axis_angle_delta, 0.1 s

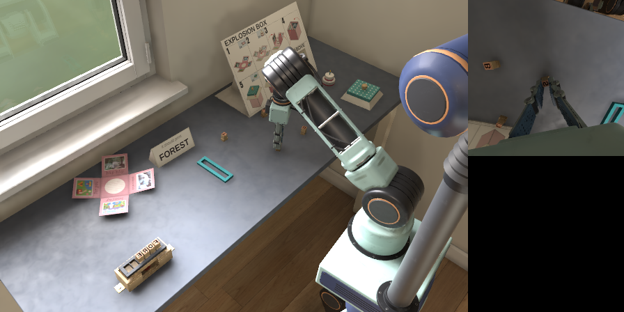R 491 -257 36, 0 0 -100, -38 92 0, 15. Base. Camera -90 722 1108, 44 -55 -71, -78 -62 0

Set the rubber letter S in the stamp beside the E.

position: 0.0 0.0 0.3; gripper: 0.0
base: 0.0 0.0 0.0
